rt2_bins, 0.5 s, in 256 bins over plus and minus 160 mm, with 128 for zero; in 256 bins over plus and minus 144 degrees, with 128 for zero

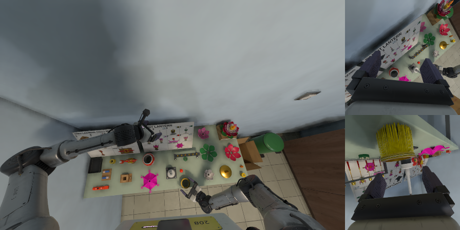R 87 -97 92, 57 66 -50, -76 65 0, 86. L 401 95 468, 35 -47 -81, -71 -69 9, 94. Base. Camera 219 -4 1058, 40 -2 -91, -6 -100 0

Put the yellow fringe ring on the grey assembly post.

0 129 127 90 128 128 128 21 128 128 128 128 128 128 0 128 128 128
